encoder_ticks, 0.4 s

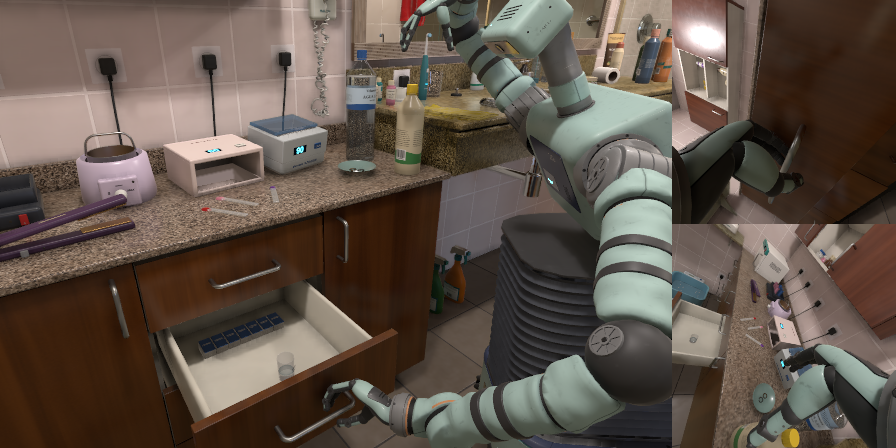R joints 161 71 -66 109 -128 141 -159, 456 -127 646, 0 0 -100, 100 0 0, 81, tips 13 -10 103, 18 89 104, 3 90 105. L joints 44 71 -63 88 -77 -47 154, 616 349 56, 72 -2 -69, -60 47 -65, 22, tips 13 -22 105, 17 -57 105, 3 -56 105. Torso joints 22. Camera 561 899 673, 9 -91 -41, -100 -10 -1
3880,2861,1299,3287,589,3647,236,81,13,-10,103,18,89,104,3,90,105,2545,2859,1328,3044,1172,1517,3799,22,13,-22,105,17,-57,105,3,-56,105,22

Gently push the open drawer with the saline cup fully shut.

3880,2861,1299,3287,589,3647,236,81,13,-10,103,18,89,104,3,90,105,2544,2859,1328,3045,1173,1517,3798,10,13,-29,105,17,-53,105,3,-50,105,22
